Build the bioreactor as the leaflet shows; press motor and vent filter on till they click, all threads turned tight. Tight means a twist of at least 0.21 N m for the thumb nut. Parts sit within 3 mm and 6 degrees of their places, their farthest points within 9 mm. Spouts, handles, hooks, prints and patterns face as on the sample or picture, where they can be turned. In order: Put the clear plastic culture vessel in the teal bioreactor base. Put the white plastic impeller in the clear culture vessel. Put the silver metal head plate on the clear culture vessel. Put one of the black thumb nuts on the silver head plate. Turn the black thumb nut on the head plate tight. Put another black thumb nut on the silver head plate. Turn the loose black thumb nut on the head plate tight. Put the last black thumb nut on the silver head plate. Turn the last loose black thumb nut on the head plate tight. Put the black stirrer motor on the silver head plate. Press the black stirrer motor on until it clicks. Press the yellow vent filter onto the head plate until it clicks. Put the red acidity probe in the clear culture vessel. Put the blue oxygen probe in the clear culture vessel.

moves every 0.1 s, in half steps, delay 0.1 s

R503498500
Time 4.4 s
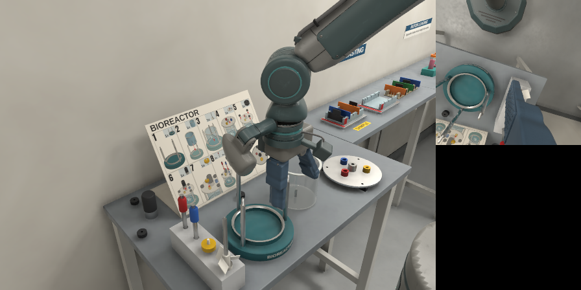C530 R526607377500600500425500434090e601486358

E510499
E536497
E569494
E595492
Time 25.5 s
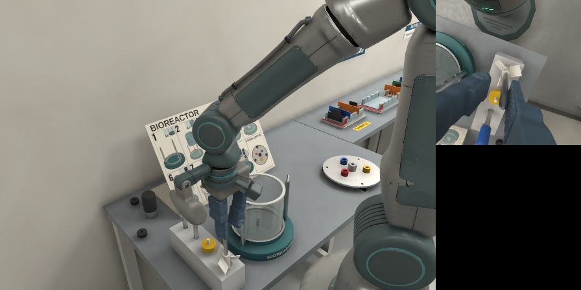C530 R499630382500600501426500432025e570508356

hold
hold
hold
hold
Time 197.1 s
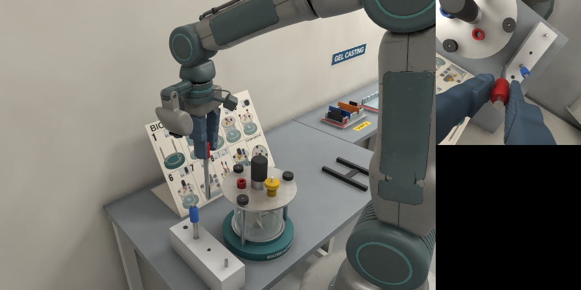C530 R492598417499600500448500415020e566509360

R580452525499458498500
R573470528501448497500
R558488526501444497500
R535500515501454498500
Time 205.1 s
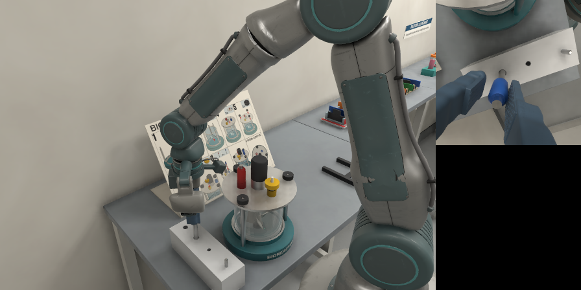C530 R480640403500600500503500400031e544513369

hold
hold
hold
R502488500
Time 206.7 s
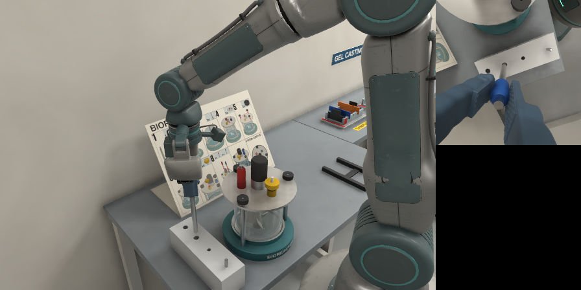C530 R481619404500600501503501400019e555510364

R517448531500486502500
R526430543500478500500
R534422551500468500500
R537420555500460498500
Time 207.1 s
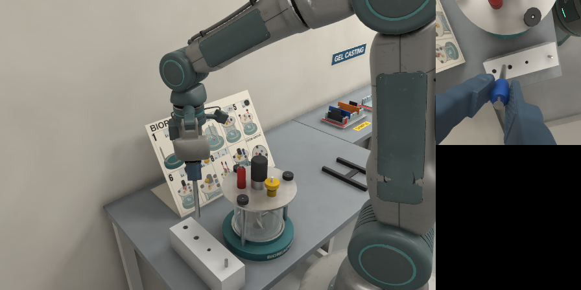C530 R484607411499600500516500401019e561509363

R542422557500454498500
R544424558501450498500
R551430556503446499500
R561436553503444499500
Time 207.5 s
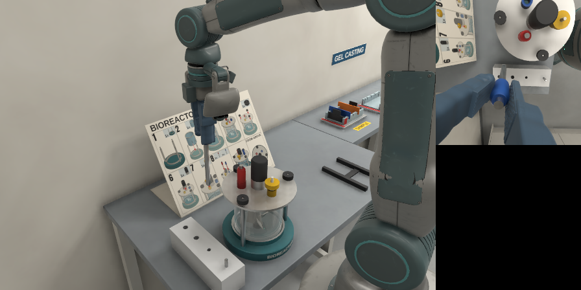C530 R493591424499600500550500413019e564509362

R574448548501440498500
R585462541501438498500
R595486528501440499500
R597504518502444499500
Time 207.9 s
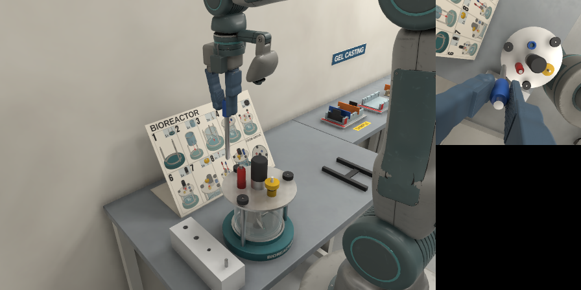C530 R510581434499600500582501443019e570509358

R588524510501452497500
R570538507501462497500
R542538503501476497500
R521528500501488498500
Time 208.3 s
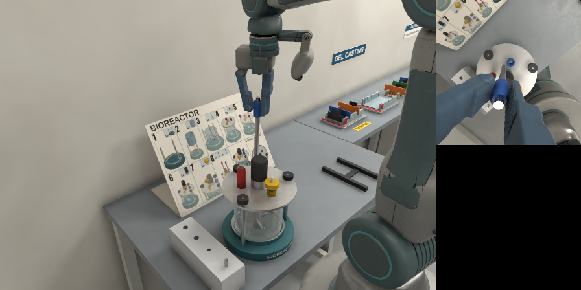C530 R526586436499600500596501471019e572508355

R508518498
R501508498
R501502498
hold
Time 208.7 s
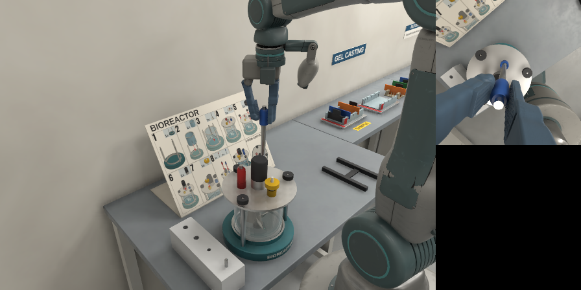C530 R528591437501600501597500476019e572508355

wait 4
R499498496
hold
hold
R501496498
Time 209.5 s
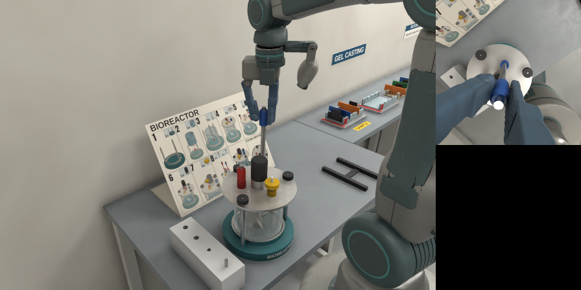C530 R528591436501600501597500476019e572508354

hold
R501498498
R501506498
R503514497
R503516497
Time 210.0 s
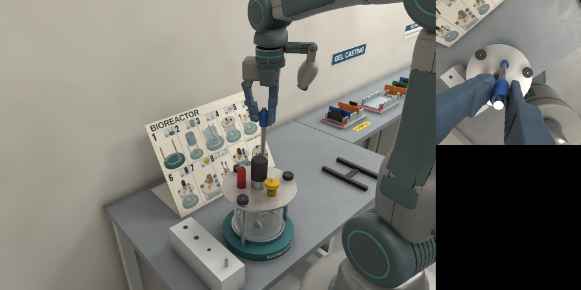C530 R528593436501600501597499476019e572508355

R501518498
R501528498
R501540498
R501552498
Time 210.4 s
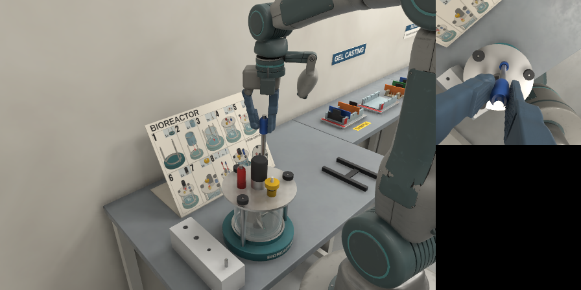C530 R528598436500600501597500476019e572508356

R501564498
R501570498
R501570498
R501570498
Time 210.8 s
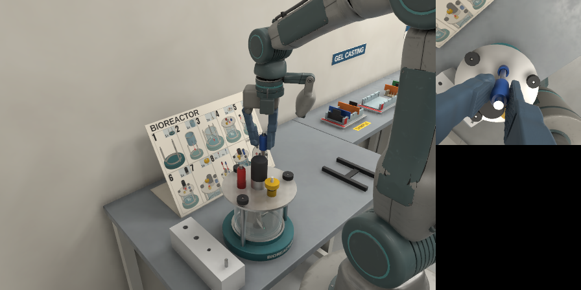C530 R528612436500600501597500476019e569509360

R501568498
R501556498
R501542496
R501530496
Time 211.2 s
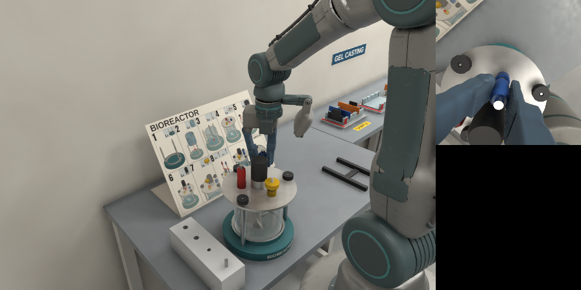C530 R528623436500600501597500476019e567509365

R501522498
R501510498
R501500498
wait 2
R501500498500498500511
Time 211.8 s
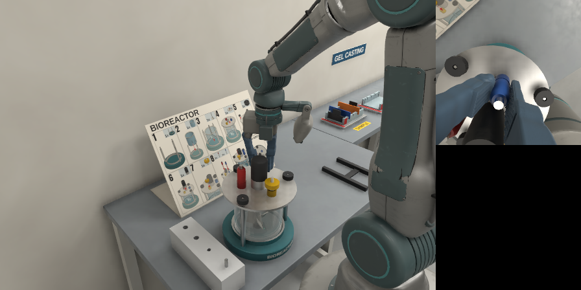C530 R528625436500600501597500476019e566509366

hold
R501500498500500500500
hold
hold
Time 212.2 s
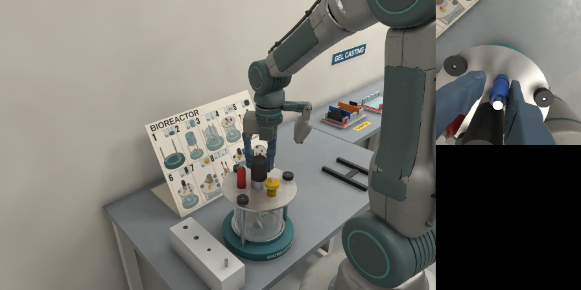C530 R528626436500600501597500476031e566509366

hold
R501490498
R505478497
R505456497
R503432497
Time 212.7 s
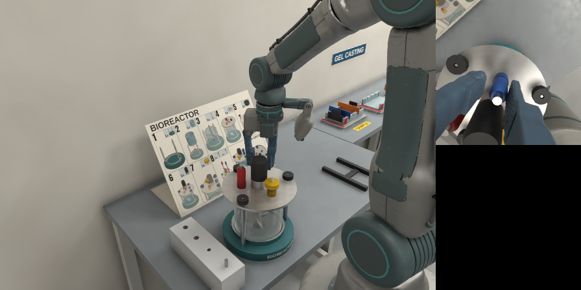C530 R529621436500600501597500476031e568509363

R501414498
R501408498
R501420498
R500444498
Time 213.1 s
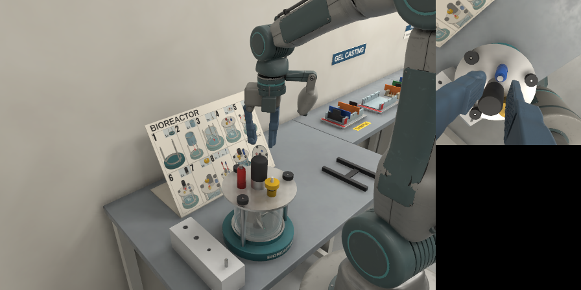C530 R529603436500600501597500476031e572508356

R500470498498500500500
R500488500
R501496498
hold
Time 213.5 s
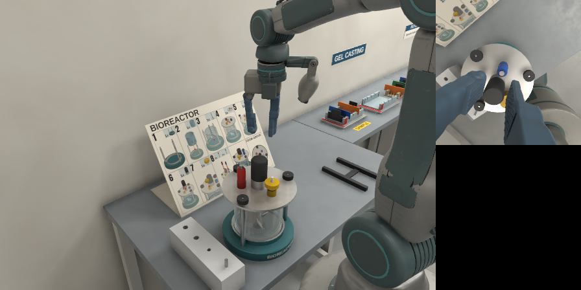C530 R529599436500600500597500476031e572508356

R501498498
hold
hold
R501498498
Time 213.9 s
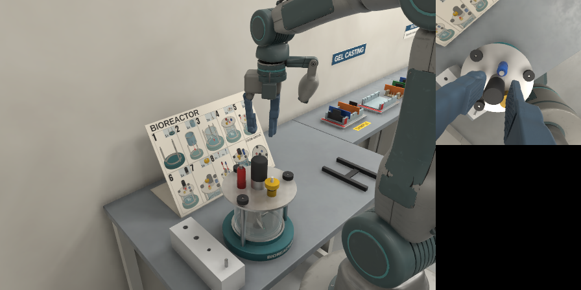C530 R529599436500600500597500476031e572508356

hold
hold
hold
hold
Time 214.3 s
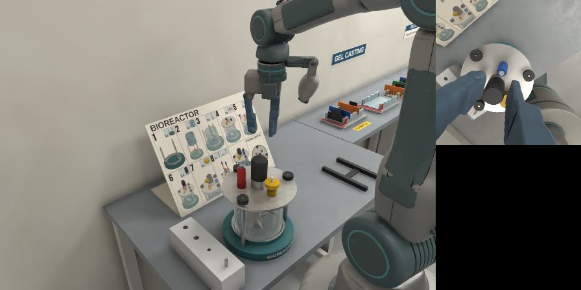C530 R529599436500600500597500476031e572508356

done
